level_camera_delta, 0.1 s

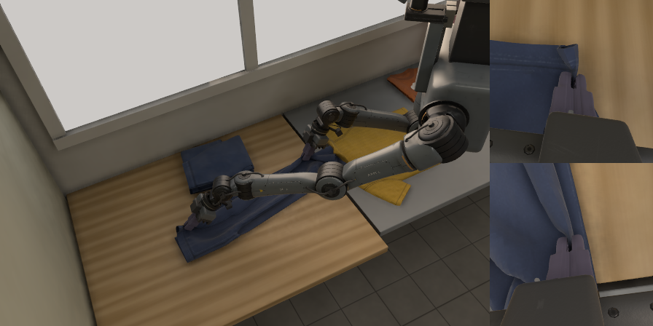R 122 1319 1248, -40 90 -18, -41 0 91, 3. L -315 1319 945, -67 73 -17, -25 0 97, 3. Base. Camera 1355, -6 73 68, 100 9 0

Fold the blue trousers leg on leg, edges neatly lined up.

R499501502501502500515 L499500502500500500515 B500500500
